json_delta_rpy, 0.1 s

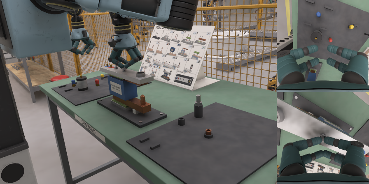R 350 6 153, 0 0 -100, -46 89 0, 3, tips 19 -9 109, 19 10 109, -19 6 107, -19 -5 107. L 335 378 164, 0 0 -100, 97 25 0, 18, tips 19 17 109, 19 -17 109, -19 -16 109, -19 17 109. Base. Camera -129 -778 381, 52 79 -33, 81 -58 -9

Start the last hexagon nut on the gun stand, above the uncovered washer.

{"right": {"position": {"x": -0.4, "y": -0.2, "z": 0.0}, "grip": 0.09, "thumb": {"thumb_x": 0.0, "thumb_y": -2.0, "thumb_z": 0.0}, "index": {"index_x": 0.0, "index_y": 2.1, "index_z": 0.0}, "middle": {"middle_x": 0.0, "middle_y": 2.0, "middle_z": 0.3}, "ring": {"ring_x": 0.0, "ring_y": -2.0, "ring_z": 0.2}}}
